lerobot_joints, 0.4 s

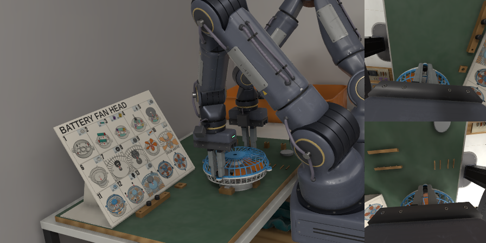R joints -13 32 1 115 -31 42 -53, 398 -137 99, 0 0 -100, -100 -2 0, 11. L joints -15 36 9 113 -35 45 -38, 396 77 99, 0 0 -100, 100 2 0, 11. Torso joints 520. Base. Camera -223 1109 590, 55 -79 -27, -83 -54 -11
{"right_j1.pos": -12.6, "right_j2.pos": 31.6, "right_j3.pos": 0.8, "right_j4.pos": 115.4, "right_j5.pos": -30.8, "right_j6.pos": 42.1, "right_j7.pos": -53.0, "right_grip.pos": 10, "left_j1.pos": -14.5, "left_j2.pos": 36.4, "left_j3.pos": 9.2, "left_j4.pos": 112.8, "left_j5.pos": -35.4, "left_j6.pos": 44.7, "left_j7.pos": -38.4, "left_grip.pos": 10, "t1.pos": 519.9, "forward.pos": 0.0, "left.pos": 0.0, "turn_left.pos": 0.0}

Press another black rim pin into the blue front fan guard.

{"right_j1.pos": -12.4, "right_j2.pos": 33.1, "right_j3.pos": 0.2, "right_j4.pos": 115.6, "right_j5.pos": -31.5, "right_j6.pos": 40.5, "right_j7.pos": -52.5, "right_grip.pos": 0, "left_j1.pos": -14.5, "left_j2.pos": 37.9, "left_j3.pos": 8.5, "left_j4.pos": 112.7, "left_j5.pos": -36.2, "left_j6.pos": 43.5, "left_j7.pos": -37.9, "left_grip.pos": 0, "t1.pos": 518.4, "forward.pos": 0.0, "left.pos": -0.1, "turn_left.pos": 0.0}
